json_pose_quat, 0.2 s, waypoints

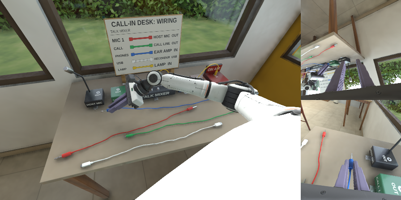R 562 -99 72, 33 74 -59, 94 -34 9, 13. L 418 358 194, 61 -55 -57, 67 74 0, 32. Base. Head -33 46. Camera 137 -44 532, 58 -38 -72, -54 -84 0
{"right": {"position": [0.562, -0.099, 0.072], "rotation": [0.226, -0.718, -0.527, -0.394], "gripper": 0.013}, "left": {"position": [0.418, 0.358, 0.194], "rotation": [0.431, 0.317, 0.828, -0.165], "gripper": 0.032}, "base": [0.000, 0.000, 0.000], "head": [-0.576, 0.805]}

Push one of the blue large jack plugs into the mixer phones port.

{"right": {"position": [0.558, -0.117, 0.110], "rotation": [0.139, -0.686, -0.580, -0.417], "gripper": 0.000}, "head": [-0.574, 0.804]}
